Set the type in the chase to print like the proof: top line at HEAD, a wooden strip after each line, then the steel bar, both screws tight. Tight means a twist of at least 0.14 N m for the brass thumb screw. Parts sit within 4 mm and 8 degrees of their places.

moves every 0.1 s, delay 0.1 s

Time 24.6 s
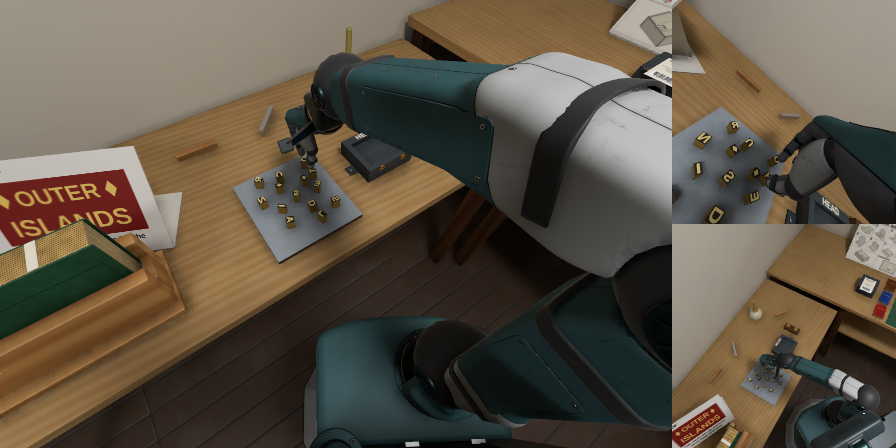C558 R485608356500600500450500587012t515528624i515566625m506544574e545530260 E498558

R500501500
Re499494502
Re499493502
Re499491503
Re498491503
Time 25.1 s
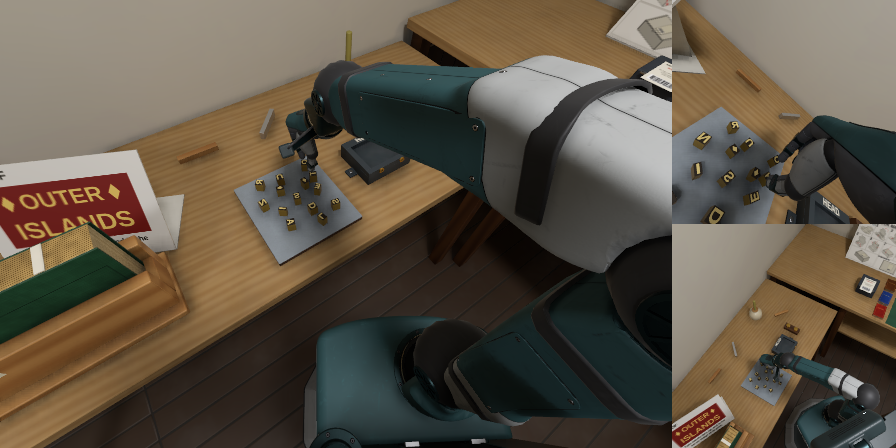C558 R485611356500600500450500587012t515528624i515566625m506544574e544530261 E498558

Re498490503
Re498489504
Re497487505
Re497486505
Re497486506
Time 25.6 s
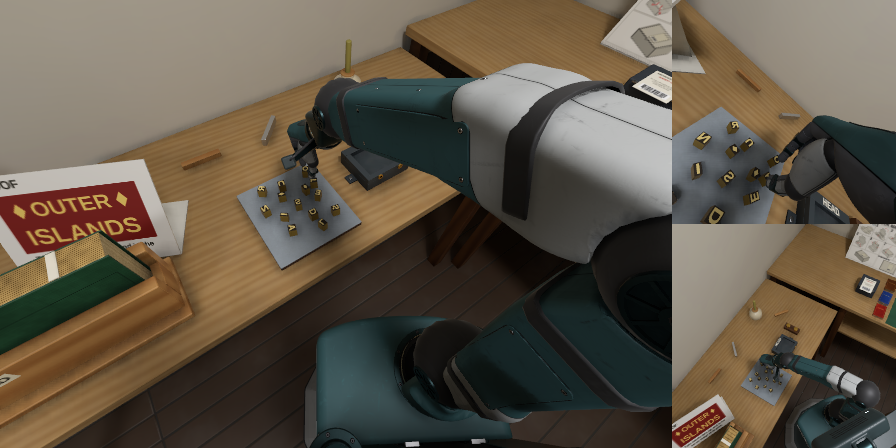C558 R485617356500600500450500587012t515528624i515566625m506544574e543530263 E498558

Re496485506
Re496484507
Re495483508
Re495483509
R500501500e494482510
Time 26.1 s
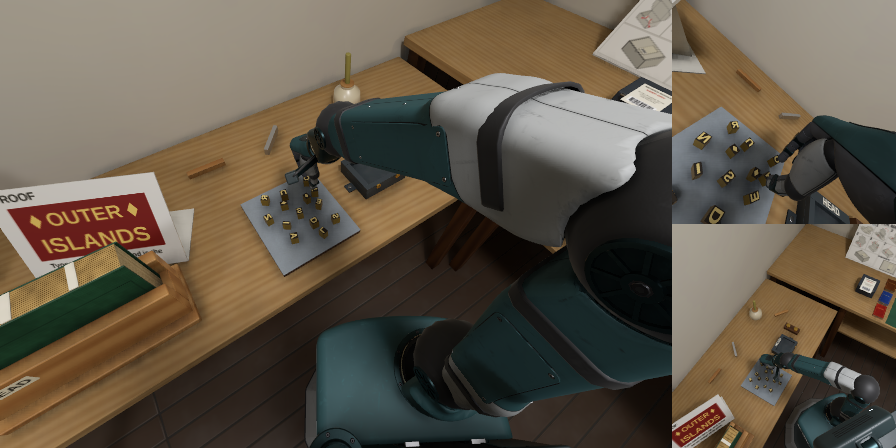C558 R485626356500600500450500587012t515528624i515566625m506544574e541530266 E498558

Re494482510
Re494482511
Re494482511
Re493482512
Re493482512
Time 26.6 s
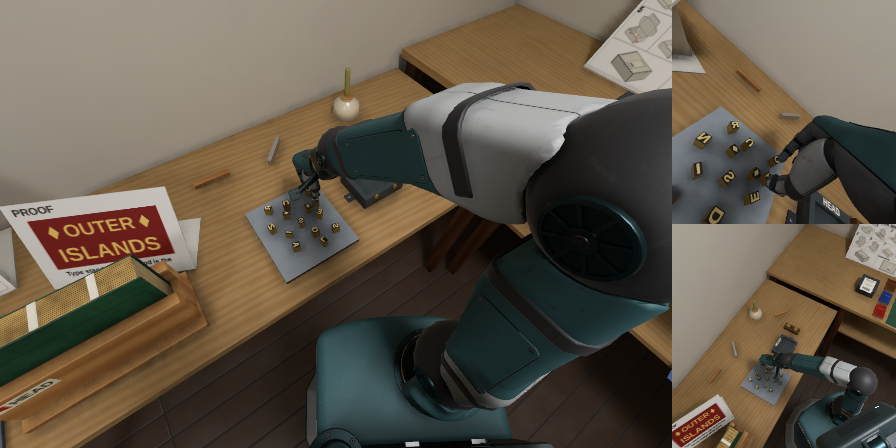C558 R484637356500600500450500587012t515528624i515566625m506544574e537530273 E498558

Re492482513
Re492482514
Re492483515
Re492484515
Re492484515
